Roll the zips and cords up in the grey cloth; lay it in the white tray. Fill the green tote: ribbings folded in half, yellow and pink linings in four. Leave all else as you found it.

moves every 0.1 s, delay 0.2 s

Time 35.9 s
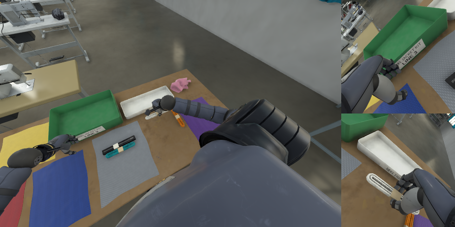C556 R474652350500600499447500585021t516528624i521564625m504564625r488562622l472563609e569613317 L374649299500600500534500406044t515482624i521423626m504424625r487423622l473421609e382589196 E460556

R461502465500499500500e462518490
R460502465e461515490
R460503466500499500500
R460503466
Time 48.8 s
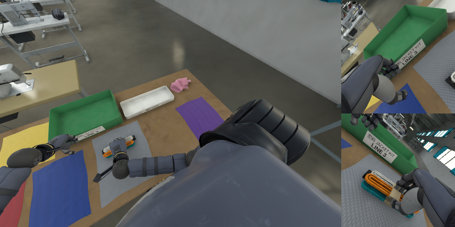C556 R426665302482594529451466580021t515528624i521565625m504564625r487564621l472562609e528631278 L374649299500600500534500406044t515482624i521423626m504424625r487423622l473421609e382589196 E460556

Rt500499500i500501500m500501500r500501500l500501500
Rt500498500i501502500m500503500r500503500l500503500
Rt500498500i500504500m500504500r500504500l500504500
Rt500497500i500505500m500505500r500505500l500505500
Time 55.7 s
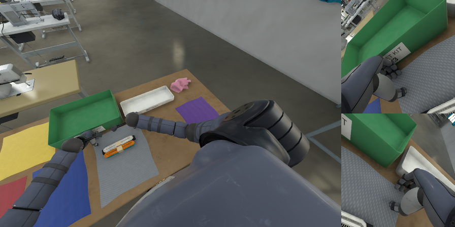C556 R438671344500600499451501587032t516523624i520569625m504571625r487571621l472573609e530624307 L385670315501600499549499413032t515477625i521429625m504431625r488429621l472427609e393604215 E460556

Ri500502500 Li500501501m500498501
Rt499500500 Lt500499500
hold
Rt500503499i500500501r500495500l500495500 Li500502500m500501500r500506500l500506500
R501505499500500500500t500508499i500497500m500498500 L500504499t500494499i500504499m500503499r500508500l500507500
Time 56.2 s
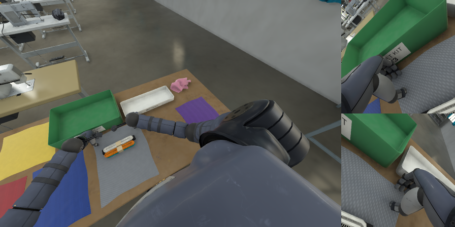C556 R438671344500600499451501587032t515523624i521570625m504571625r487571621l472573609e530624307 L385670315501600500549499413032t515477624i521430626m504430626r488429621l472427609e393604215 E460556

R502505498t501516496i500493498m500496499 L501504498500500500500t500489498i500507498m500504499l500507500
R502505497t502523493i500488497m500494498l500498500 L502504497t501483496i500510497m500505498
R503505497t502523491i500487496m500493498r500498500l500498500 L501503496t501484496i500509498m500505499r500502500l500502500
R502504497t501515494i500491498m500495499l500497500 L501503496t499505502i500498501m500500501r500498500l500498500
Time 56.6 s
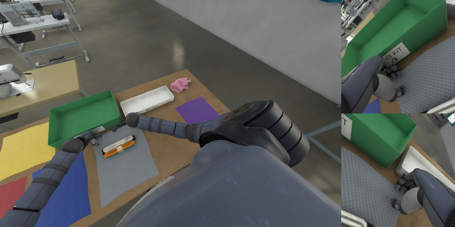C556 R438671344500600500451500587012t516538621i521564623m504567624r487566621l472568609e530624307 L386671315500600500549500413017t516467622i521436624m504434624r488436621l472435609e394604214 E460556

R502503497t500502500i500497500m500497501r500497500l500497500 L501502497t499506502i500496501m500499501r500502500l500501500
R502502497t498482507i500508503m500505503 L502503498t500497500i500501500m500501500r500503500l500503500
R502503498t499492505i500503502m500502502r500497500l500498500 L501504498t502482494i499508498m500505499
R502505498t500504499i500497499m500499500l500498500 L501504498t502479492i499510497
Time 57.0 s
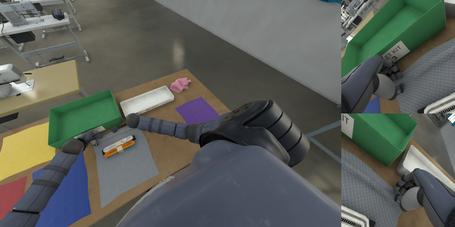C556 R439671343500600500451500587000t516545619i521559623m504562623r487563621l472565609e531624306 L386671314500600500549500413014t515466623i521437624m504436624r488438621l472436609e393604214 E460556

Rt502520492i500491497m500495499 Lt502484493i500509497m500505499r500502500l500502500
Rt502519492i499491497r500498500l500498500 Li500509498m500504500r500502500l500502500
Ri499493498m500497500 L500504499t502488495
R501505499i499492498m500498500r500498500l501498500 Li499510497m500503499r500502500l500502500
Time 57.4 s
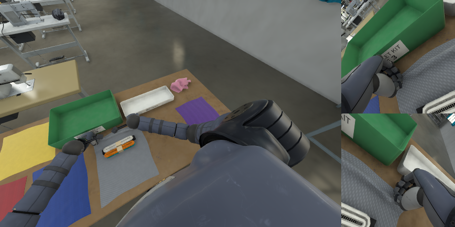C556 R439671342500600500451500587000t515550618i521557623m504559623r487560621l472562609e531624306 L386671313500600500549500413000t516453619i521442623m504443623r488441621l472439609e394605213 E460556

Rm500498500r500498500l501498500 Lt502490496i499510497m500503499r500503500l500503500
R500501501500500500500t500490506i501502503m500500503r500496500l500495500 L499501501500500500500i499510497m500504499r500503500l500503500
Rm500500503r500496500 L499501501t503491496r500503500
Rt500493505i501500502m500498502r500496500l500496500 Lt503490496i500511496l500502500
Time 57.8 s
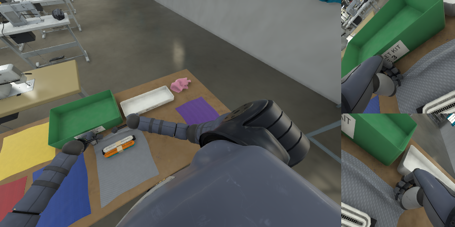C556 R439671342499600500450500587000t515548620i520557624m504558623r487558621l473560609e531624306 L386671313500600501549500413000t515449618i520444624m504445623r488444621l472442609e393605213 E460556

Rt500500502i500497501m500496501r500496500l500495500 Li500511496m501503499r500502500
Rt500503500i500496500m500495500r500496500l500495500 Lt503489495i500512496l500502500
R501503499t500504500i500495500m500495500r500495500l500495500 L500501500m501504499r500502500
R501501499t500505500i500494500m500495500r500495500l501495500 L500500500t503489495l501502500
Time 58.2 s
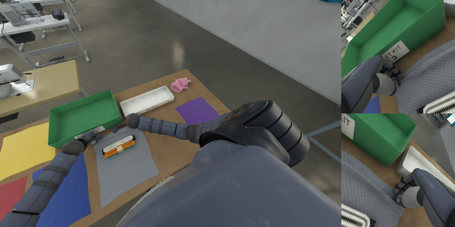C556 R439671343499600500450499587000t515542625i521555626m504554625r487553621l472554609e531624306 L386671313500600501549501413000t515449619i521444624m504445623r488446621l472444609e394605213 E460556

R501498498t500497500i500503500m500505500r500506500l500504500 L501499500t503488495i499513495m500505499
R502495497t501484499i500513500m500519502r500518501l500517500 L501497499m500505498r500501500
R502492497t500473499i500517499m500526501r500522501l499523500 L501495499l500501500
R502492497t500471500i500525500m500521500r501527500l500524501 L500494498t503487494i498513495m500505498r500502500l500501500
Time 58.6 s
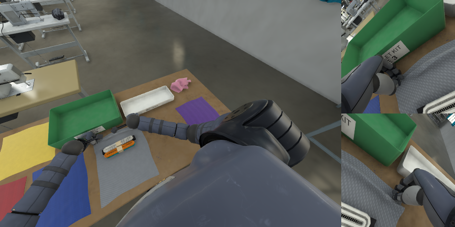C556 R439670341500600500450500587002t515540625i521556626m504557626r487556622l472556609e532624305 L387670313500600500549500413000t515449619i522445625m504446624r488447621l473446609e394604212 E460556

R502493498t500480499m500511498l500515500 L500495499t503487493
R501494498i500512499m500508498r500510499l502510499 L500496499i498514494l500501500
R501495498i500505499r500503500l501507499 L501496500t503486493m500506497l500501500
Rt500499500i500502500m500504500 Lm500505498
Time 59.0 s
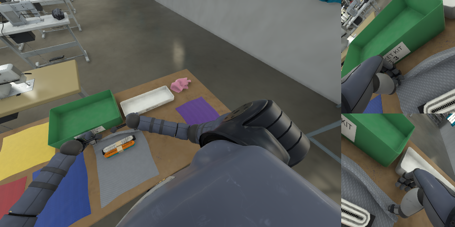C556 R440666341500600500450500587052t515512624i521580626m504579625r488582622l472580610e533624306 L387668312500600500549500413000t514448619i521445625m504447624r488449621l473447609e393604212 E460556

R501498499r500501500
R500498500 L500499499t504487493i498514494r500501500l500501500
hold
L500500500
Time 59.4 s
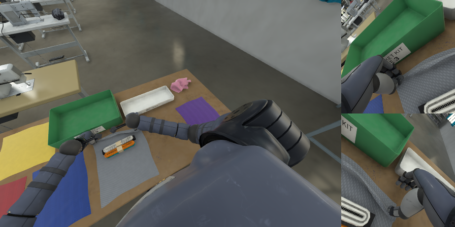C556 R440665340500600500450500587056t515511624i521583626m504583625r488583622l472585609e533625306 L387667312500600500549500413000t514448619i522445625m504447624r488450621l473448609e393604211 E460556

hold
L500500500
hold
L500498500500502500500t504488494i499514494r500499500l500499500
L501497500500504500500t503494497i500510497m501503499
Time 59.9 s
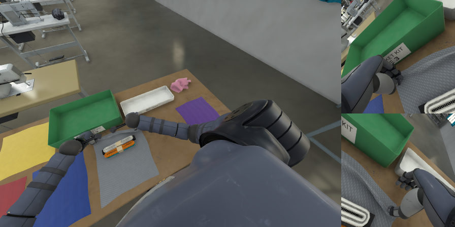C556 R440665340500600500450500587056t515511624i521582626m504583625r488583622l472585609e533624306 L387667312500600500549500413000t514448619i521445625m504447624r488450621l473448609e393604211 E460556

L501495499500507500500t502503499i501503499m500497500r499493501l499493501
L501494498500508500500t500524504i501488502m499482502r499483502l498483502
L501494498500509500500t500535505i502473502m499469503r500473501l499473501
L502495499500509500500t500537504i502471501m500475501r500472499l501473499
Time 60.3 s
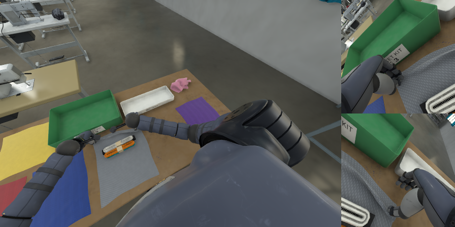C556 R440665340500600500450500587056t515511624i521582626m504583625r488583622l472585609e533624306 L387665312500600500541500409000t514452619i522443626m504444624r487443622l471441610e391602210 E460556

L501496499500509500500t500526500i500481499r501481499l502483498
L501497500500509500500t500514500m501494499l501491498
L501499500500510500500t500506500i498498499
L501500500500510500500l500498500
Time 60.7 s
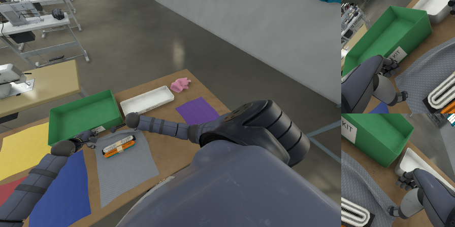C556 R440665340500600500450500587056t515511624i521582626m504583625r488583622l472585609e533624306 L388664312500600500528500404058t515490623i523416626m504418626r487416622l472415609e389599209 E460556

L501500500500509500500
L501500500500509500500
L501500500500509500500t501499501i499501500
L500500500500509500500
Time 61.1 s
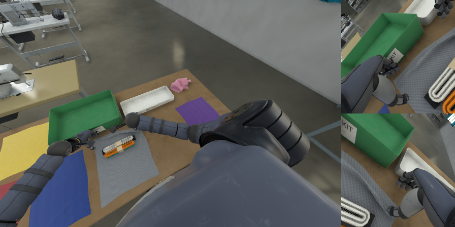C556 R440665340500600500450500587056t515511624i521582626m504583625r488583622l472585609e533624306 L389664312500600500513500401062t514492624i521415626m504416626r488416622l472413609e387596210 E460556

L501500500500509500500
L501500500500509500500t500499500
L501500501500509500500
L501501501500509500500
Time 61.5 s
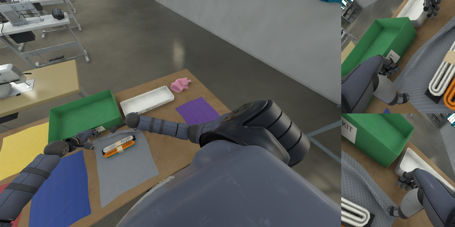C556 R440665340500600500450500587056t515511624i521582626m504583625r488583622l472585609e533624306 L389664312500600500501500400060t515491625i521416626m504416626r488416622l472413609e386594211 E460556

L502501500500510500500
L501500500500509500500
L501500500500509500500
L501501500500509500500e498495506
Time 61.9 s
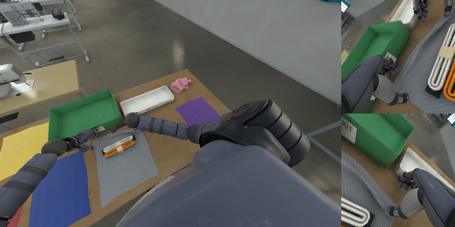C556 R440665340500600500450500587056t515511624i521582626m504583625r488583622l472585609e533624306 L389664312500600500485500401060t515490625i521416626m504416626r488416622l472413609e385593212 E460556

L501505500500509500500
L501510501500509500500
L501513500500508499500
L501511501500506500500
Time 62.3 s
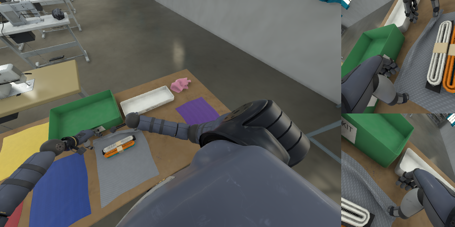C556 R440666340500600500450500587056t515511624i521582626m504583625r488583622l472585609e533625306 L390666312500600500474500404060t515490625i521416626m504416626r488416622l472413609e385592215 E460556

L500507500500503500500
hold
hold
hold
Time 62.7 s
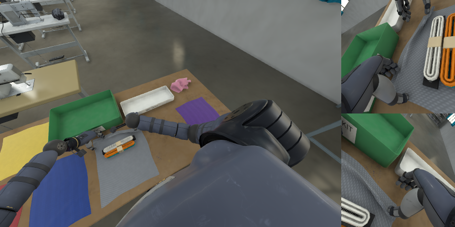C556 R440666340500600500450500587056t515511624i521582626m504583625r488583622l472585609e533625306 L390670312500600500468500405060t515490625i521416626m504416626r488416622l472413609e386594216 E460556

L500501500
L500502500
L500502500
L500501500
L500501500
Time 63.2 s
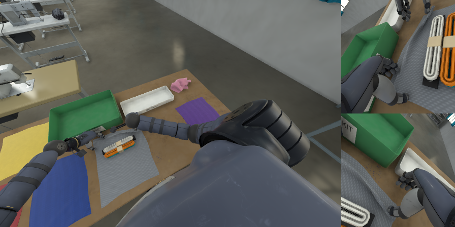C556 R440666340500600500450500587056t515511624i521582626m504583625r488583622l472585609e533625306 L390670312500600500468500405060t515490625i521416626m504416626r488416622l472413609e387594216 E460556

L500501500
L500502500
hold
Lm500499500
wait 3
L500502499t500499500i500499500m500500499r500503500l500504500
L500502499500500500500t500494500i500502500m500502500r500505500l500505500
L500502499501500500500t500488499i500505499m500503500
Lt501485499i500507499m500504500l500502500
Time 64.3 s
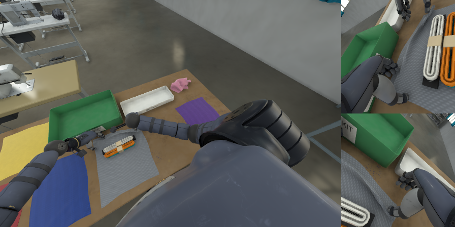C556 R440666340500600500450500587056t515511624i521582626m504583625r488583622l472585609e533625306 L390671312500600501468501405059t515490625i521416626m504417625r488418622l472417609e387595216 E460556

Lt501485498i500507499m500505499r500503500l500503500
Lt501488498i500507499m500507499r500506500l500506500
Lt500491499i500507500m500507500r500507500l500507500
L501502500t500496500m500506500r500507500l500506500
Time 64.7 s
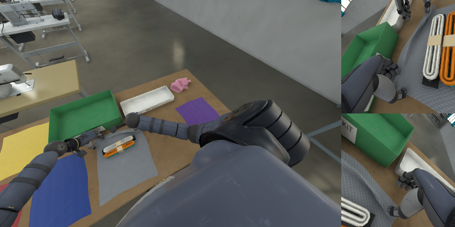C556 R440666340500600500450500587056t515511624i521582626m504583625r488583622l472585609e533625306 L390671312500600501468501405036t516475623i521424625m504422624r488423622l472421609e387595216 E460556

Lt499500500r500505500l500505500
Lt499502501m500503500r500505500l500505500
L500503499
Lt500504501i501500500m500500501r500500499l501500500
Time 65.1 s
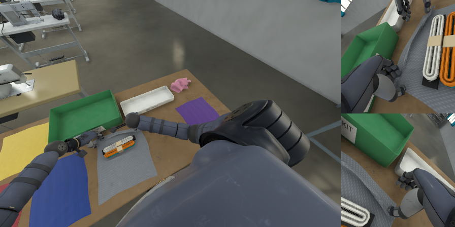C556 R440665340500600500450500587056t515511624i521582626m504583625r488583622l472585609e533625306 L390671313500600502469502405028t516472623i520428625m504429624r488431622l472429609e387595216 E460556

Lt499505501r500497500l500497500
Lt499507501r500496500l500496500
Lt500503501r500502500l500502500
Lt500498500i500502500m500501500r500504500l500504500
Lt500493499i499504500m500502500
